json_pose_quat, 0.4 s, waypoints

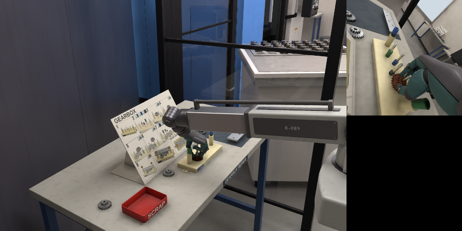R 675 -88 47, 0 0 -100, -69 -72 0, 19, tips 16 30 121, 24 65 123, 6 63 122, -8 28 67, -17 30 58. Base. Camera 22 999 778, 53 -75 -39, -82 -57 -3
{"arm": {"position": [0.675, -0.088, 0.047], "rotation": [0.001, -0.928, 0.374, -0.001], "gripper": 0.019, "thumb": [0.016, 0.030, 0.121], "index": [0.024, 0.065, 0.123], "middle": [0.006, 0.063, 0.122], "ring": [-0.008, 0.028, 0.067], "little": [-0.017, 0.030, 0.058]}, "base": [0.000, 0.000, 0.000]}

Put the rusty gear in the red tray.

{"arm": {"position": [0.675, -0.089, 0.058], "gripper": 0.005, "thumb": [0.017, 0.042, 0.117], "index": [0.023, 0.061, 0.122], "middle": [0.006, 0.057, 0.120], "ring": [-0.008, 0.029, 0.063], "little": [-0.017, 0.031, 0.057]}}
